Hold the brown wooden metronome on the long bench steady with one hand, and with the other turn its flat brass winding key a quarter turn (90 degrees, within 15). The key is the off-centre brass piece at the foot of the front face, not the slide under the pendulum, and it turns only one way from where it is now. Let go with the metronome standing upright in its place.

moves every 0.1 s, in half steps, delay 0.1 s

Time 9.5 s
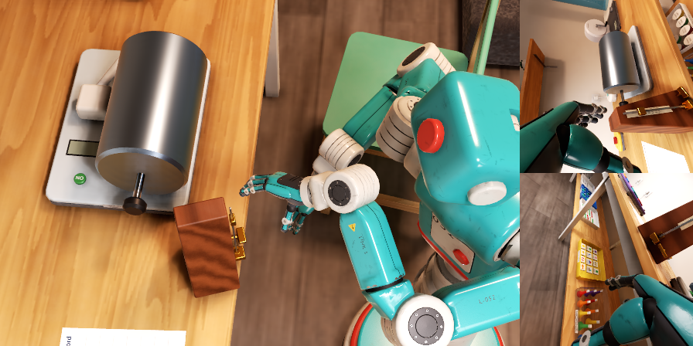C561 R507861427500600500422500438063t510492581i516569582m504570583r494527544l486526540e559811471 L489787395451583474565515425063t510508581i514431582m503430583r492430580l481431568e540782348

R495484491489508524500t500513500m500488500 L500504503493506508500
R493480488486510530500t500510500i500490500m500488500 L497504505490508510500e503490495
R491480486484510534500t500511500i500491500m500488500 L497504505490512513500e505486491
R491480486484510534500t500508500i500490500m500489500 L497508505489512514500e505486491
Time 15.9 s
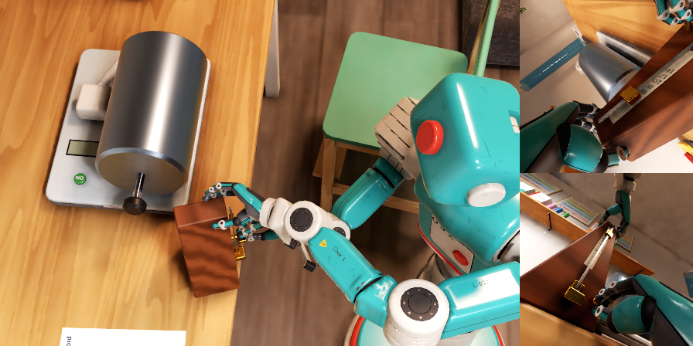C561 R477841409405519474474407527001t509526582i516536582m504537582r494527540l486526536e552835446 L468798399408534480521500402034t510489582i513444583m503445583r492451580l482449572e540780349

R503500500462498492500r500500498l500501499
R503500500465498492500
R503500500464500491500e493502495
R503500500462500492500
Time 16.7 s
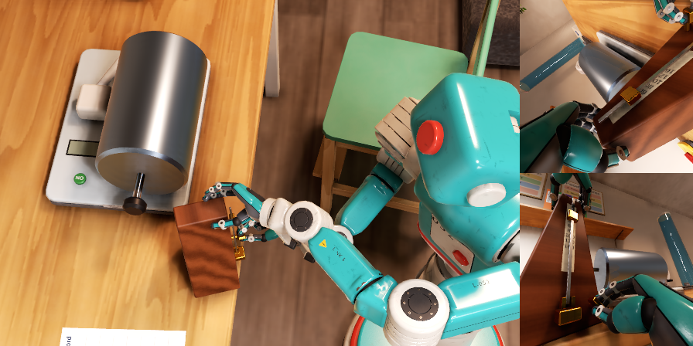C561 R477841409407513464464439571001t510526582i516536583m504538583r494527538l486527534e551836445 L468798399408534480521500402034t510489582i513444583m502445583r492451580l482449572e540780349

R503500500462498492500e494502499
R503500500464498493500
R503500500464500493500
R503500500462500492500e496500495
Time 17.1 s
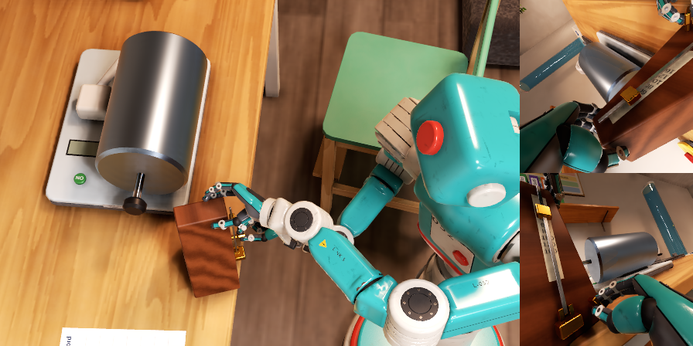C561 R477841409408507461461463584001t510526582i516536583m504537583r494527538l486527534e550836445 L468798399408534480521500402034t510489582i513444583m502445583r492451580l482449572e540780349

R503500500462500492500e488498504
R503502500462498492500
R503502497465498492500
R503500497478500495500
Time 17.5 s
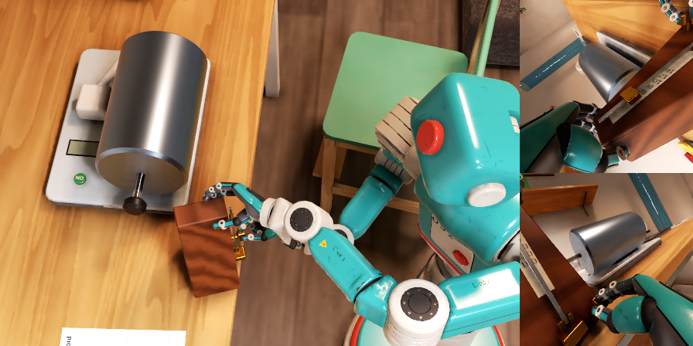C561 R477841409408502460460490591001t510526582i516536583m504537583r494527538l486527534e550836445 L468798399408534480521500402034t510489582i513444583m502445583r492451580l482449572e540780349

hold
hold
hold
Rt503520490i497489496m499488494 Lt502484497i500509500m500507499
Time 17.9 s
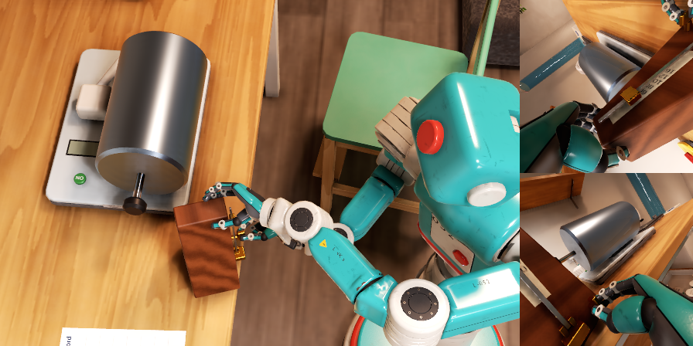C561 R477841409408500460460500592001t510526582i516536583m504538583r494527538l486527534e550836444 L468798399408534480521500402034t510489582i513444583m502445583r492451580l482449572e540780349

Rt500504499i500498499m500498499 Lt500497500i500502500m500501500
R503500500t500498500i501501500m501502500 Lt500502500i500498500m500498500r500498500l500498500
Rt500496500i501503499m502504500 Lt500503500i500496500m500496500r500496500l500496500
Rt499492500i500507500m501508500r500500501l500500501 Lt500510499i500492500m500492500r500489500l500492500
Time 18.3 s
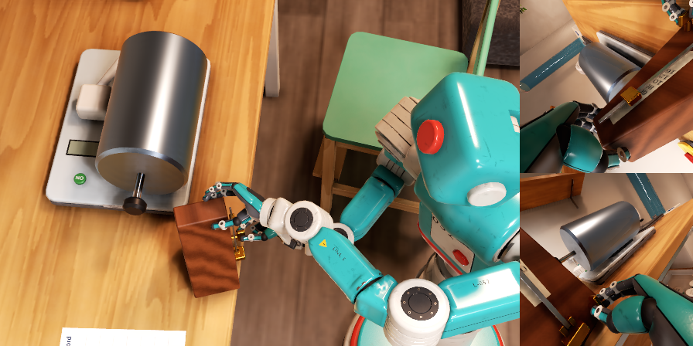C561 R477841409408500460460500592004t511525582i516539583m504538583r494527538l486527534e550836444 L468798399408534480521500402037t509491582i513443583m502444583r492450580l482449572e540780349

Rt499492500i500508499m500507500l500499502 Lt500513500i500490500m500491500r500487500l500491499
Ri500505500m500504500r500500503l500499503 Lt500509500i500496500m500495500l500493498
Rt500498500i500501500l500499503 Lt501503500i500502500l500495498
R506498501r500499502l500500502 L507498499
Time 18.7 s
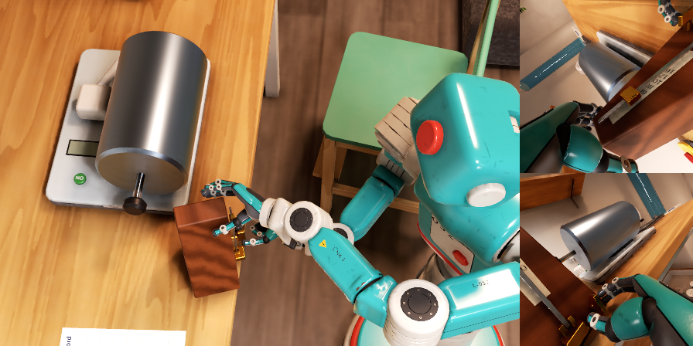C561 R477842409408500460460500592019t510517582i516546582m505546583r494526539l486526536e550836444 L468798399408534480521500402059t509503582i514433583m502436583r492437580l482439571e540780349

R514498501r500500503l500500502 L514494501
R524496504 L527490504
R533494509 L540486508
R540486514 L553480508
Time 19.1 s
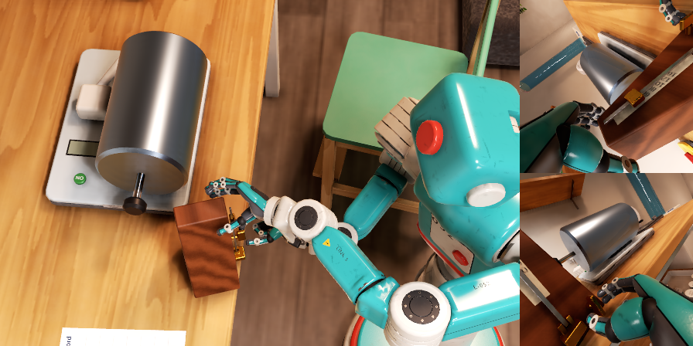C561 R480841410408500460460500592019t510517582i516545583m505546583r494526543l486526539e552835445 L471797399408534480521500402056t510502582i513437583m502436583r492436580l482436570e540780348

R536472519 L565478507
R527462524 L566478506
R513456526 L559480503
R505460522 L544484500499500498500
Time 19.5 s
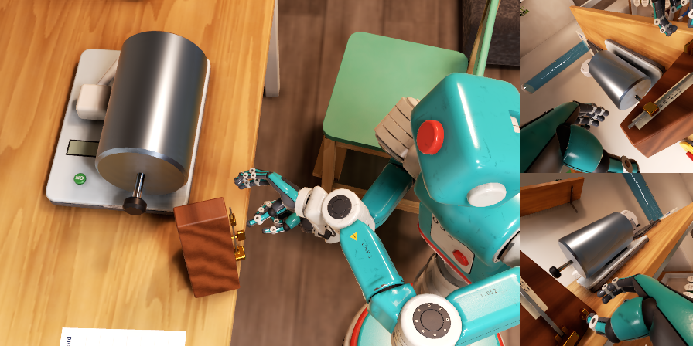C561 R486836414408500460460500592019t510517582i516545583m505546583r494526543l486526539e558832450 L483793401408534480521500402056t510503582i513437583m502436583r492436580l482436570e543778343

R503474513 L528492500
R502486506 L516494500
hold
hold
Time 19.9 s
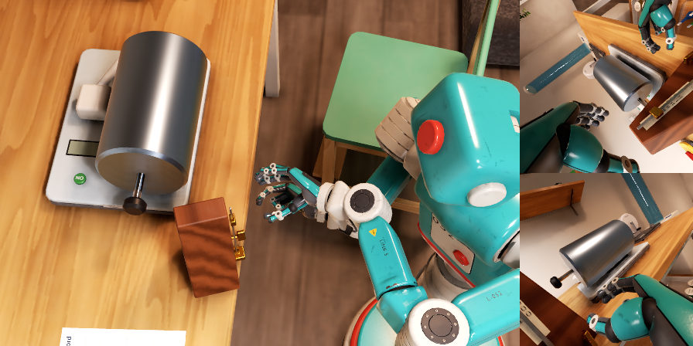C561 R487830417408500460460500592019t510517582i516545583m505546583r494526543l486526539e559830453 L489791401408535480521499402056t510503582i513437583m502436583r492436580l482436570e544776341

hold
hold
hold
hold
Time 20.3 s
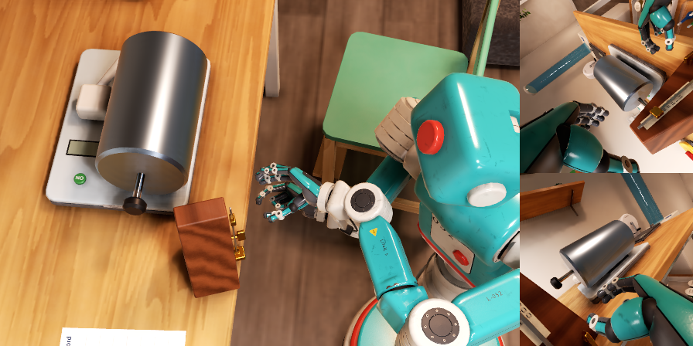C561 R487830417408500460460500592019t510517582i516545583m505546583r494526543l486526539e559830453 L489791401408535480521499402056t510503582i513437583m502436583r492436580l482436570e544776341

hold
hold
hold
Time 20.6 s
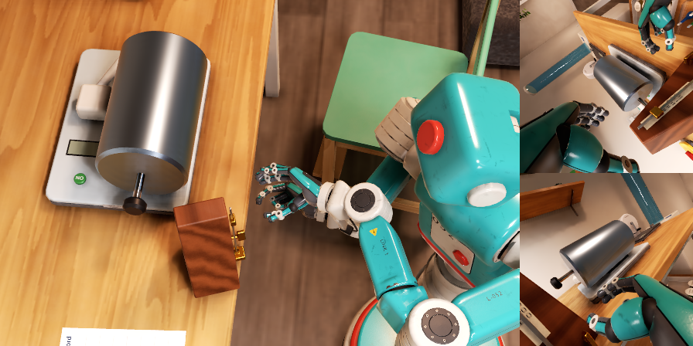C561 R487830417408500460460500592019t510517582i516545583m505546583r494526543l486526539e559830453 L489791401408535480521499402056t510503582i513437583m502436583r492436580l482436570e544776341

hold
hold
hold
hold
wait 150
done
